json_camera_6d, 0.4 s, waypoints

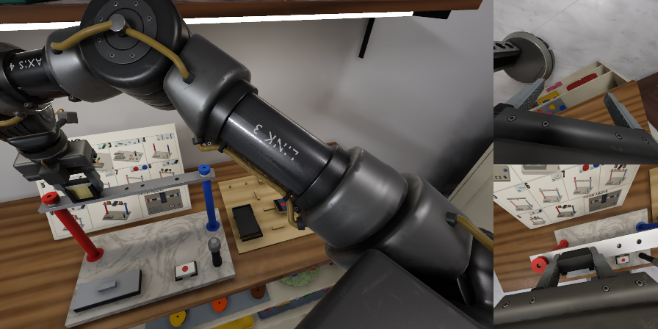R -367 52 504, -7 63 77, 96 -18 23, 51. L -511 365 157, 0 79 62, -91 -26 33, 110. Base. Head -38 38. Camera 619, 0 -78 -62
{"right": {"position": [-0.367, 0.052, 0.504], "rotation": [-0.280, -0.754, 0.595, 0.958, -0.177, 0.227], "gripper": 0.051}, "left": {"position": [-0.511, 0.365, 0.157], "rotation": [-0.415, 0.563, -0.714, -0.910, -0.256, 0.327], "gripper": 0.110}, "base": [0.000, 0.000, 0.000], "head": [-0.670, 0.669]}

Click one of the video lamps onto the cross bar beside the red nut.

{"right": {"position": [-0.367, 0.052, 0.504], "rotation": [-0.280, -0.763, 0.583, 0.957, -0.174, 0.232], "gripper": 0.061}, "left": {"position": [-0.511, 0.364, 0.157], "rotation": [-0.415, 0.563, -0.714, -0.910, -0.256, 0.327], "gripper": 0.110}, "base": [0.000, 0.000, -0.001], "head": [-0.670, 0.669]}
